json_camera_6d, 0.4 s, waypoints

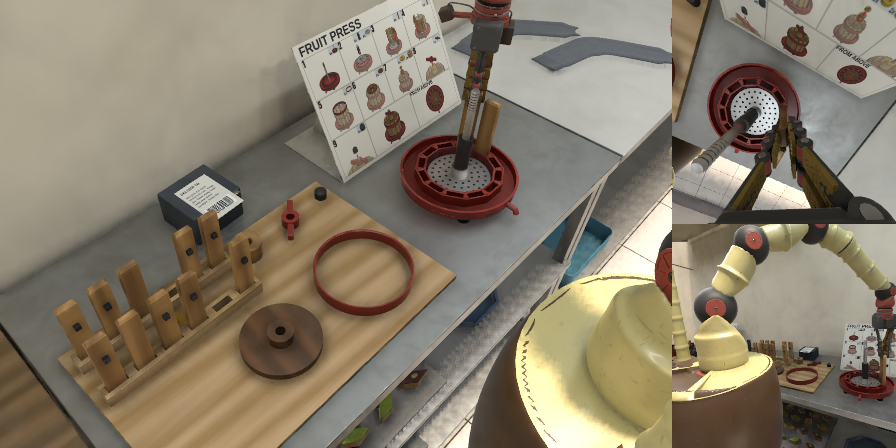R 280 -261 1226, -1 69 72, 25 -70 67, 11. Base. Camera 884, 1 -69 -72
{"arm": {"position": [0.280, -0.261, 1.226], "rotation": [-0.969, -0.182, 0.164, 0.245, -0.697, 0.674], "gripper": 0.011}, "base": [0.000, 0.000, 0.000]}

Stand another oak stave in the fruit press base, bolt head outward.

{"arm": {"position": [0.280, -0.253, 1.233], "rotation": [-0.969, -0.183, 0.164, 0.246, -0.698, 0.673], "gripper": 0.006}, "base": [0.000, 0.000, 0.000]}
